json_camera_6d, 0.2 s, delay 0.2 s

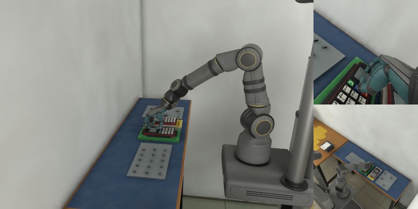R -16 112 1174, -4 99 11, -99 -6 15, 9, tips 14 24 91, 15 53 91, 5 37 62. Base. Camera 538, 0 -94 -35
{"arm": {"position": [-0.016, 0.112, 1.174], "rotation": [-0.154, 0.106, -0.982, -0.987, -0.056, 0.149], "gripper": 0.009, "thumb": [0.014, 0.024, 0.091], "index": [0.015, 0.053, 0.091], "middle": [0.005, 0.037, 0.062]}, "base": [0.000, 0.000, 0.000]}

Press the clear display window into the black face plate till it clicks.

{"arm": {"position": [-0.016, 0.117, 1.176], "rotation": [-0.154, 0.105, -0.982, -0.987, -0.056, 0.149], "gripper": 0.006, "thumb": [0.014, 0.025, 0.091], "index": [0.015, 0.052, 0.091], "middle": [0.005, 0.037, 0.061]}, "base": [0.000, 0.000, 0.000]}
